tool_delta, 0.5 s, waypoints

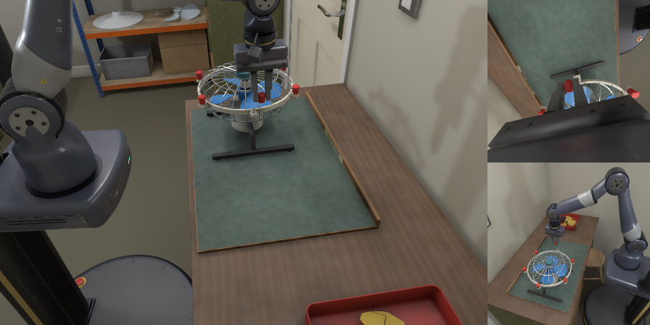R 22 428 761, 1 100 1, -99 1 -14, 18. Base. Camera 1465, -3 64 77, 100 4 0

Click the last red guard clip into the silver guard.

R485517500499500500482
